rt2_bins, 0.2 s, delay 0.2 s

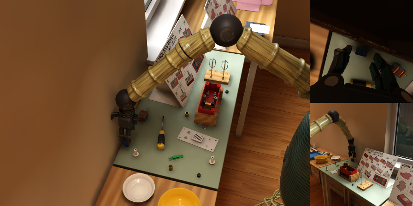R 865 48 85, 8 1 -100, 22 -97 1, 61. Base. Camera 286 888 1393, 31 -60 -74, -91 -42 -4

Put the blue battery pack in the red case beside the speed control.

0 127 128 118 128 128 128 138 128 128 128
